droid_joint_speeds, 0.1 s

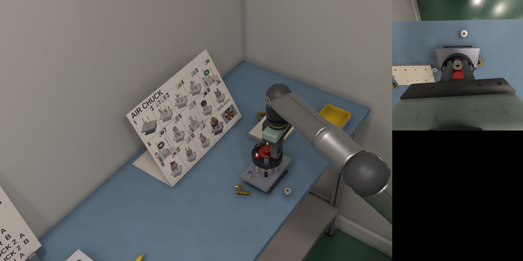R joints -49 40 -58 79 34 79 146, 593 136 152, 0 0 -100, -41 91 0, 24. Torso joints 435. Base. Camera -197 790 1256, 64 -31 -70, -51 -85 -9

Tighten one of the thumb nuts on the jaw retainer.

[-0.06, -0.03, -0.03, 0.07, -0.01, -0.10, 0.01, 0.69, 0.000, 0.000, 0.000, 0.00]
